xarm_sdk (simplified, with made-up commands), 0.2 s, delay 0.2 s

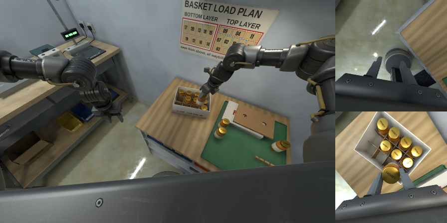R 590 -268 209, 22 13 -97, 52 -86 0, 45. L 442 240 220, 0 0 -100, 0 -100 0, 50. Base. Head -5 55. Camera 123 -6 725, 57 -5 -82, -8 -100 0
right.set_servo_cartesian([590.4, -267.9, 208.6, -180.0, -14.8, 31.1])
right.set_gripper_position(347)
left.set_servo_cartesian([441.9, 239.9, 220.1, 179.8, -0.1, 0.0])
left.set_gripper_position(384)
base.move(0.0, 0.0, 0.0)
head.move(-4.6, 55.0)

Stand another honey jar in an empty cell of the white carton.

right.set_servo_cartesian([656.0, -191.6, 210.2, -180.3, -15.2, 37.6])
right.set_gripper_position(260)
left.set_servo_cartesian([441.4, 240.0, 220.3, 179.8, -0.1, 0.0])
